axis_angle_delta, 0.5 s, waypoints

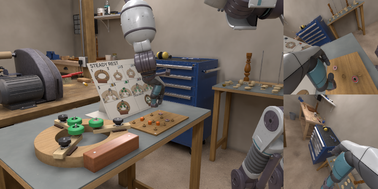R 599 53 573, 0 0 -100, 100 0 0, 119, tips 21 -14 152, 30 130 154, 6 130 155. L 139 536 59, 0 1 -100, -91 41 0, 18, tips 24 -31 133, 25 -85 135, 8 -54 93. Base. Camera -887 663 373, 97 -5 -24, -5 -100 0

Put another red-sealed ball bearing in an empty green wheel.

right position: 0.0 0.1 0.0; rotation: 0.36 0.93 -0.10 0.2; thumb: 0.0 0.0 0.0; middle: 0.0 0.0 0.0
left position: 2.3 -1.7 -2.2; rotation: -0.89 -0.35 -0.28 0.4; gripper: 1.8; thumb: 0.0 0.0 0.0; index: 0.0 0.0 0.0; middle: 0.0 0.0 0.0
base: 0.0 0.0 0.0
